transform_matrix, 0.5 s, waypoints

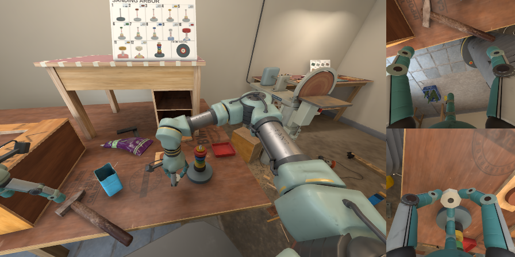R 444 -115 829, 0 0 -100, 92 -39 0, 35, tips 0 -26 145, 23 12 146, -21 13 145. L 398 269 985, 0 0 -100, 0 -100 0, 142, tips 0 82 147, 71 -41 147, -71 -41 147. Base. Head -25 33. Camera 106 -37 1300, 76 -35 -55, -42 -91 0
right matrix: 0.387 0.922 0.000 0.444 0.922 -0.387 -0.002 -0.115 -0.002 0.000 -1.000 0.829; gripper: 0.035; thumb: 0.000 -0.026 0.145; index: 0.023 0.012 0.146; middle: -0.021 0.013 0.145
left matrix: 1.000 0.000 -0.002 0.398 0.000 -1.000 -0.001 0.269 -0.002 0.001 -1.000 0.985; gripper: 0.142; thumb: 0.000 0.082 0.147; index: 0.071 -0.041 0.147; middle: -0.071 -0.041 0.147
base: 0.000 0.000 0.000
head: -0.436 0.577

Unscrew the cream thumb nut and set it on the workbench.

right matrix: 0.390 0.921 0.002 0.443 0.921 -0.390 0.003 -0.115 0.004 0.000 -1.000 0.777; gripper: 0.020; thumb: 0.000 -0.018 0.142; index: 0.011 0.005 0.141; middle: -0.012 0.007 0.141
left matrix: 1.000 0.000 -0.001 0.398 0.000 -1.000 0.000 0.269 -0.001 0.000 -1.000 0.985
